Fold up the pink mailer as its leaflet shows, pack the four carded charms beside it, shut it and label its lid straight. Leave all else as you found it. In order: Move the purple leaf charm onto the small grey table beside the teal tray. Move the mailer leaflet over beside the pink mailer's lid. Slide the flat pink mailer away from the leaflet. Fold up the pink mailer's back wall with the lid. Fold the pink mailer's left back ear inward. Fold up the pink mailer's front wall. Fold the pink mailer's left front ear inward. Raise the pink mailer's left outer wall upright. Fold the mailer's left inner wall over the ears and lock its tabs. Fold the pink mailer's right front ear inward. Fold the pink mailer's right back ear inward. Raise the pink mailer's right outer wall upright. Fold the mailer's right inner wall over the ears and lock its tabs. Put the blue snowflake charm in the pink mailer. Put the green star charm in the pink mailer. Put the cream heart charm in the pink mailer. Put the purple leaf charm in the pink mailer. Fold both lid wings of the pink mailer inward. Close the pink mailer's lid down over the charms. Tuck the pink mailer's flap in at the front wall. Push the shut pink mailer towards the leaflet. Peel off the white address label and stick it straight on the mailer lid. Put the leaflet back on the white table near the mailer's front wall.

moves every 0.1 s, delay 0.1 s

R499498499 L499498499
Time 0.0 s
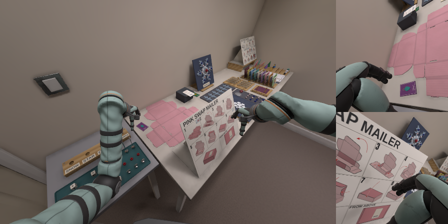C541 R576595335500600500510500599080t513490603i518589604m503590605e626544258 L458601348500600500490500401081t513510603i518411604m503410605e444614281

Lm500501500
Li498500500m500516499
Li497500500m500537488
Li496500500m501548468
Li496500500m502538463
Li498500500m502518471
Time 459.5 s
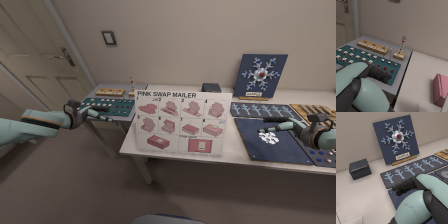C544 R589585317439562549571516569080t513489603i518589604m503589605e627522221 L435585334571562535554484418081t513511603i518411604m504410606e370530248

L501498499
hold
L500498498
hold
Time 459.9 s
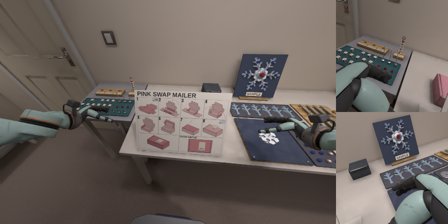C544 R589585317439562549571516569080t513489603i518589604m503589605e626520220 L435585334571562535554484418081t513511603i518411604m504410606e370529248

R499498497
hold
hold
hold
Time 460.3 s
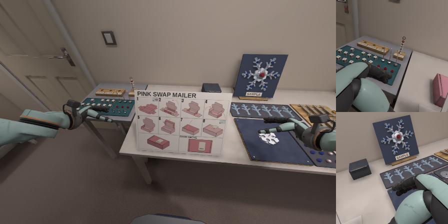C544 R589585317439562549571516569080t513489603i518589604m503589605e626520220 L435585333571562534554484418081t513511603i518411604m504410606e370529248

hold
hold
hold
hold
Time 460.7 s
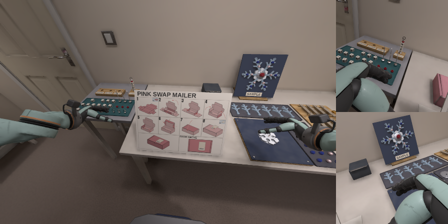C544 R589585317439562549571516569080t513489603i518589604m503589605e626520220 L435585333571562534554484418081t513511603i518411604m504410606e370529248

hold
hold
hold
hold
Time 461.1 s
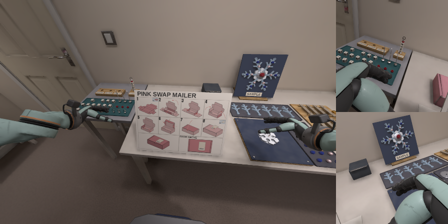C544 R589585317439562549571516569080t513489603i518589604m503589605e626520220 L435585334571562534554484418081t513511603i518411604m504410606e370529248

done
